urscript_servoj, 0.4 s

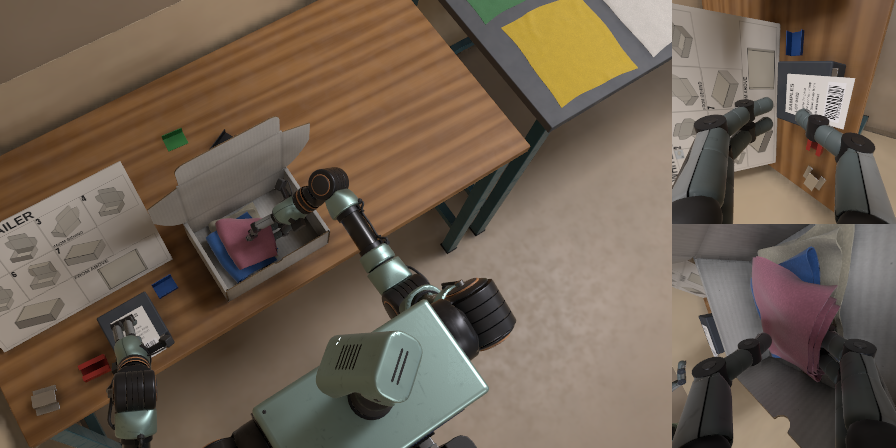R joints 16 1 81 47 -87 100, 539 -75 859, 14 72 -68, -8 -68 -73, 25, tips 0 -21 145, 12 20 146, -12 21 146. L joints -17 39 138 28 -72 26, 450 271 977, 64 -15 -76, -76 1 -65, 22, tips 0 21 145, 12 -19 147, -12 -19 146. Torso joints 761. Base. Camera -24 190 2476, 28 -25 -93, -55 -84 6
servoj([0.2860, 0.0156, 1.4055, 0.8180, -1.5195, 1.7407]) # right
rq_move(205) # right
set_thumb([0.000, -0.021, 0.145]) # right
set_index([0.012, 0.020, 0.146]) # right
set_middle([-0.012, 0.021, 0.146]) # right
servoj([-0.2939, 0.6763, 2.4065, 0.4941, -1.2517, 0.4549]) # left
rq_move(210) # left
set_thumb([0.000, 0.021, 0.145]) # left
set_index([0.012, -0.019, 0.147]) # left
set_middle([-0.012, -0.019, 0.146]) # left
set_torso([0.761])
set_base([0.000, 0.000, 0.0000])

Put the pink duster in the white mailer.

servoj([0.2887, 0.0355, 1.4211, 0.8051, -1.5383, 1.7375]) # right
rq_move(206) # right
set_thumb([0.000, -0.022, 0.145]) # right
set_middle([-0.012, 0.020, 0.146]) # right
rq_move(209) # left
set_base([0.000, 0.000, -0.0001])
